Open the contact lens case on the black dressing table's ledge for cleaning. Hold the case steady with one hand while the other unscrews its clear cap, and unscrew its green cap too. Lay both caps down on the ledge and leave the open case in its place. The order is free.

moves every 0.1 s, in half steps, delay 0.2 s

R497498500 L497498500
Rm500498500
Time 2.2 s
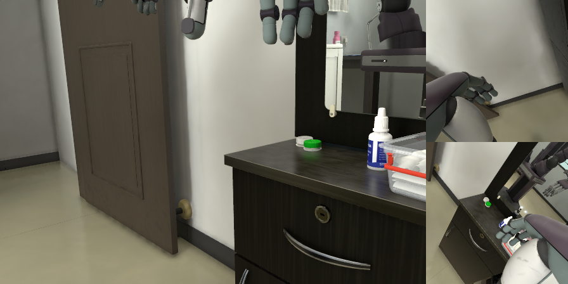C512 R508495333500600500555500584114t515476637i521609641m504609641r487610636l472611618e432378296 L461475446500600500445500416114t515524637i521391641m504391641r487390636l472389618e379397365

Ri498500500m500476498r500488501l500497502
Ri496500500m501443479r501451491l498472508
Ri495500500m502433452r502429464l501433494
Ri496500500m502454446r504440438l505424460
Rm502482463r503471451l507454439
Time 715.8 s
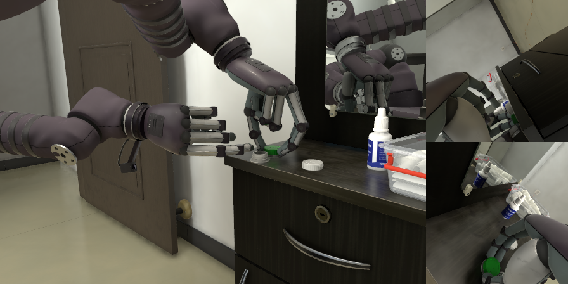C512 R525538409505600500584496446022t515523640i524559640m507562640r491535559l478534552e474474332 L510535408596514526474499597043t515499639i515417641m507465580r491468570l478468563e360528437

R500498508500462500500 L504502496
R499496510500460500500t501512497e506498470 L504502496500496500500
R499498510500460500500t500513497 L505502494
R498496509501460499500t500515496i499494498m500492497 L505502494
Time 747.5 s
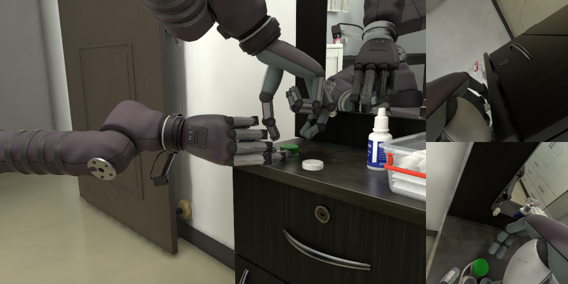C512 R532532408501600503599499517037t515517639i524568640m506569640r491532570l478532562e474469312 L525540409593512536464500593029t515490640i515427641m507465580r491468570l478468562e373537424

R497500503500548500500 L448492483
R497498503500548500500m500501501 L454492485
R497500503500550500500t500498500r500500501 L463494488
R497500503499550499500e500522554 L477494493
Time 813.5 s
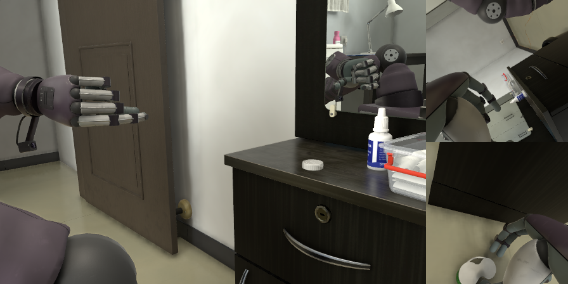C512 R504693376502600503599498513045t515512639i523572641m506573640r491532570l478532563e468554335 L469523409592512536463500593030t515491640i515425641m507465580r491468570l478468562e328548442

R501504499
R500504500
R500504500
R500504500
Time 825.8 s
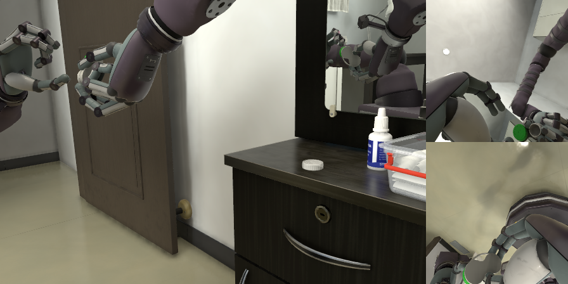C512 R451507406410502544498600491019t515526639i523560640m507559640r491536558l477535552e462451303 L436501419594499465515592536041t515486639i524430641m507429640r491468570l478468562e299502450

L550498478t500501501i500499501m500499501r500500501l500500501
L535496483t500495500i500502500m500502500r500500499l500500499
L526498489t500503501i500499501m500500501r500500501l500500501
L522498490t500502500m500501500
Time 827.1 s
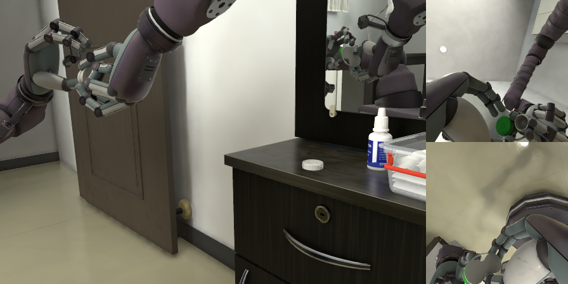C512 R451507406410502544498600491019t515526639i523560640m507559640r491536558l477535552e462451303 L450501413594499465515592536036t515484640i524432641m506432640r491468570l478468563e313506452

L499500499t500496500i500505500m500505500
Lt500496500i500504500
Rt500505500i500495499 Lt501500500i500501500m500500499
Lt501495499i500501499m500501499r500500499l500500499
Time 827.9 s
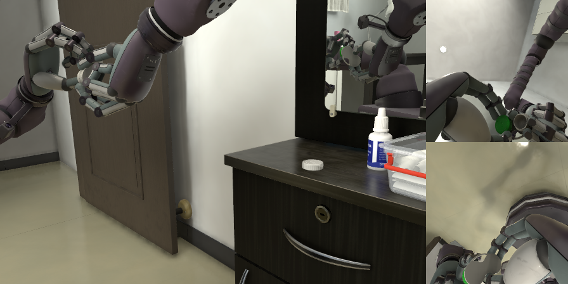C512 R451507406410502544498600491019t515525640i524560641m507559640r491536558l477535552e462451303 L450501413594499465515592536024t515477639i524439640m506438640r491468568l478468561e313506452

Rt501503499m500499500r500498503l500499503 Lt500489498l500499497
Ri499498499r500499503 Lr500499497l500499497
Rl500499502 Lr500499497l500499497
Rt500504500i499497499
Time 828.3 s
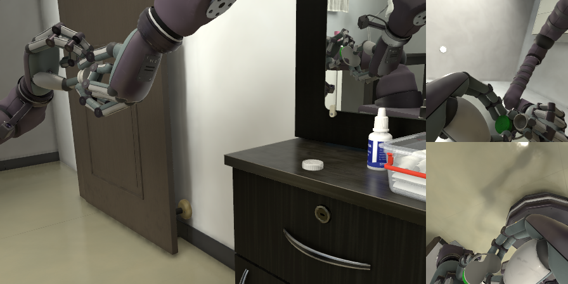C512 R451507406410502544498600491020t515525640i524560641m507560640r491534562l477534556e462451303 L450501413594499465515592536023t515477639i524440640m506439640r491467563l478467557e313506452

Rt501506499i499496499l501500500 Li499505499r500499497l500499497
Rm499498499r500500499l500501498
Rr500501498 Lt501488497r500499498l499499498
Rt501504499
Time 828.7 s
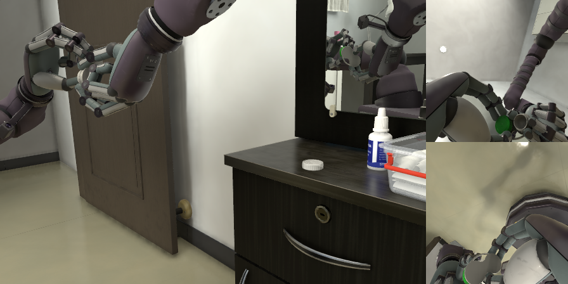C512 R451507406410502544498600491020t515525640i523561641m507560640r491534563l478533557e462451303 L450501413594499465515592536023t515477639i524440640m506439640r491466560l478466554e313506452

Rm500499499 Li499506498r500498498l499499499
Rt500502500i500498500m500499500r500499500
R497500497t500501500i500501500m500500501r500499501
R496500496t500498500i500502500m500502500
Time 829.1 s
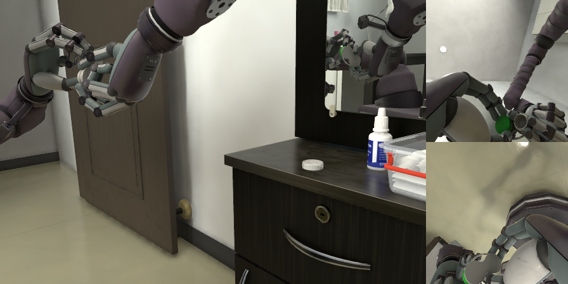C512 R451507406410502544498600491020t515525640i523561641m506560640r491535561l477534555e462451303 L450501413594499465515592536023t515477639i524440641m506439640r491464557l477465552e313506452

R497500494t500496500i500504500m500505500
R497500494t500493500i500506500m500506500r500500502l500499502
R497500494t500494500i500504500r500499505l500498504 L500498500
R501500493r500498506l500498505
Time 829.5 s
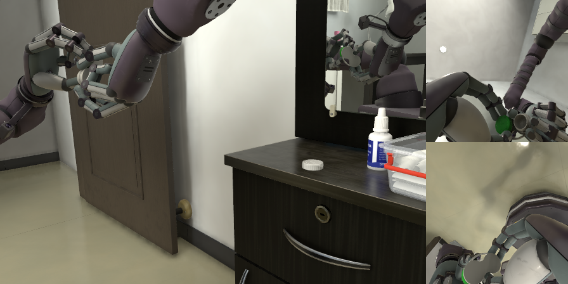C512 R451507406410502544498600491029t515521640i524565641m506564641r491534562l477534556e461451303 L450501413594499465515592536023t515477639i524440640m506439640r491463557l477465552e313506452

R507500493r500499505l500499505
R512500492 L499498499
R515500492r500500502
R517500491
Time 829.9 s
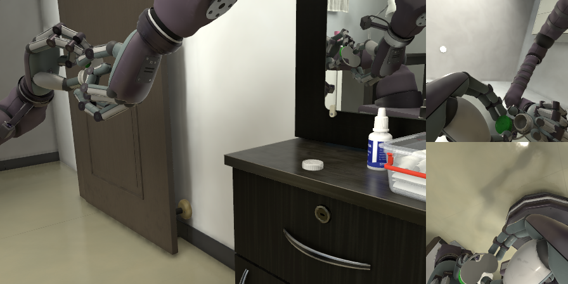C512 R452507405410502544498600491034t515517640i524567641m506566641r491532569l477532561e461451302 L450501413594499465515592536023t515477639i524440640m506439640r491463557l477465552e313506452

R517498491 Lt499488498
R523500486
R533504481
R544506475
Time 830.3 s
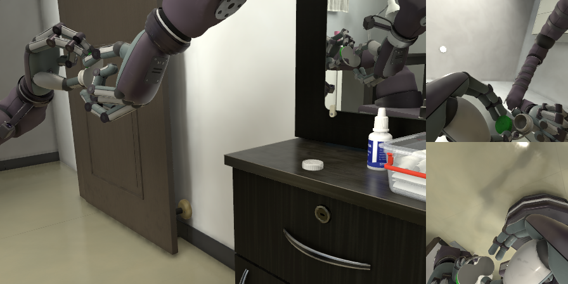C512 R455507404410502544498600491034t515517640i524567641m506566641r491532570l477532562e462452302 L450501413594499465515592536023t515477639i524440640m506439640r491463557l477465552e313506452

R551508471e521520492
R544508475
R529504483
hold
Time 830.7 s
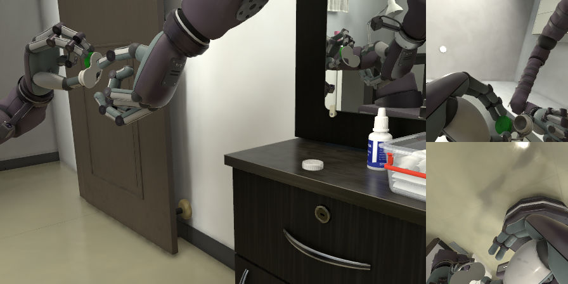C512 R462509400410502544498600491034t515517640i524567641m506566641r491532570l477532562e463453301 L450501413594499465515592536023t514477639i524440640m506439640r491463557l477465552e313506452

R503498497 Lt502488497
hold
hold
hold
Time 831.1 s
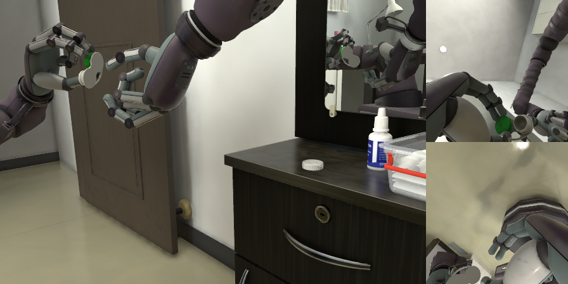C512 R464509399410502544498600491034t515517640i524567641m506566641r491532570l477532562e465455301 L450501413594499465515592536023t514477639i524440640m506439640r491463557l477465552e313506452

hold
Rt500496501i500506501m500496497
Rt500483502i498520502m499482483
Rt500469500i496533501m499471463
Rt500465497i494534499m501474453
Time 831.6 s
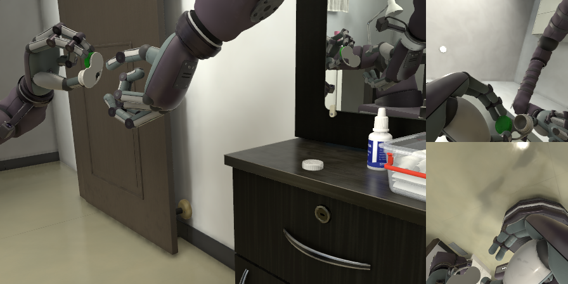C512 R464509399410502544498600491037t515515640i523570642m506564639r491532570l477532562e465455301 L450501413594499465515592536023t515477639i524440640m506439640r491463557l477465552e313506452

Rt500474495i493523497m501487462
Rt500487497m501498478
Rm501500490
Rm500501495
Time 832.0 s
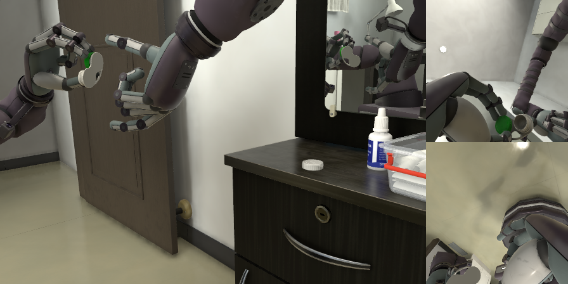C512 R464509399410502544498600491081t515476637i515609641m506534585r491532570l477532562e465455301 L450501413594499465515592536023t515477639i524440640m506439640r491463557l477465552e313506452

R500502497t500506502i500493500
R512516489t500515502i500487500 L500500500500498506500
R527534479t500515502i500487500 L501502499502496515500
R536542478508500497500t500512501i500487500 L507504498503494527500e477466498
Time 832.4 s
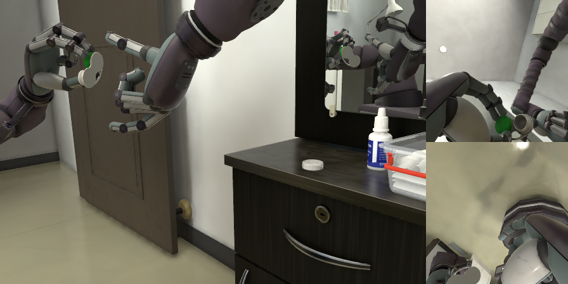C512 R465509398410502544498600491078t515478638i515605640m506535580r491532570l477532562e465455301 L450501413594499465515592536023t515477639i524440640m506439640r491463557l477465552e313506452

R533542481518500492500i500494500 L508504497503492535500
R521530492531498487500i500495500 L510506498503490541500
R511520502539498481500 L510506498504490544500
R505510507543498480500t500499498e501514469 L511508497504488544500
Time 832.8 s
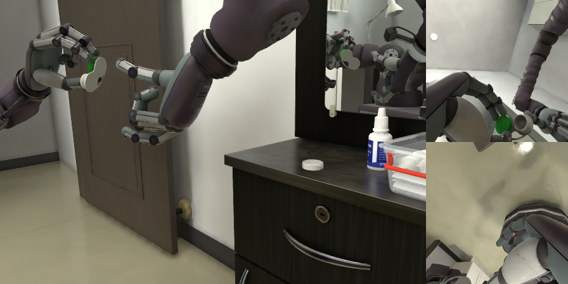C512 R470516395410501544501600499054t515494642i515591640m506535580r491532570l477532562e468459298 L452503413594516469497592538023t515477639i524440640m506439640r491463557l477465552e310499451

R502506510544500478500t500499500i500495500m500500499r500500499e501514466 L511508497504488544500
R502506510546500479500t500502499i500499500m501500500r500500501 L511508497504488544500
R501504511546500479500t500503500i500496500m500500499r500500499 L511508497504490544500
R501506511546498479500t500501499i500503500m500500501r500500501 L513508498504490544500
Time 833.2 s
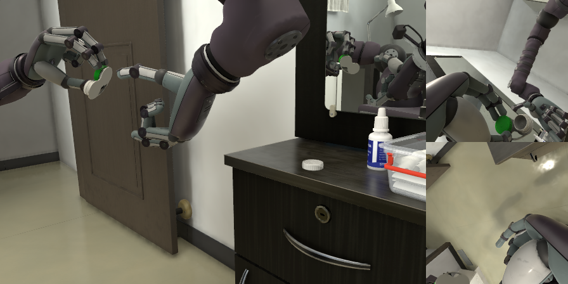C512 R471518397410501543512597523053t515493640i515587640m506535579r491532570l477532562e468461293 L454506413589539475472588538023t515477639i524440640m506439640r491463557l477465552e308489449

R501506511544498481500i500502500 L514508496504490544500
R501506511544498481500t500499500 L515508498504488544500
R501506511544500481500 L515508498504488544500
R501506511546500479500e515550465 L515508498505488545500
